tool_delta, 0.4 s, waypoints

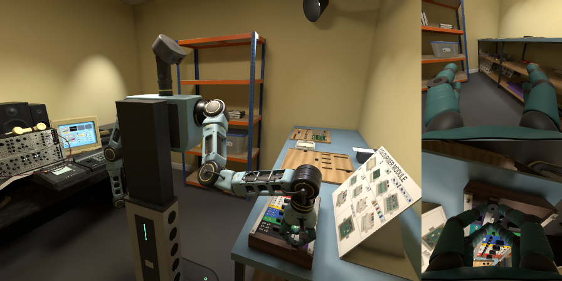R 250 470 543, 6 97 25, -97 0 25, 15, tips 19 -14 131, 19 18 131, -19 8 131, -19 -5 131. L -366 669 1218, 85 -10 51, 51 -4 -86, 112, tips 19 66 131, 19 -66 131, -19 -66 131, -19 66 131. Base. Camera 1401, -1 28 96, 100 2 0

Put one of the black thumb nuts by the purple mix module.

R500508495487500452509t500494500i500506500m500508500r500492500 L500500500 B500500500
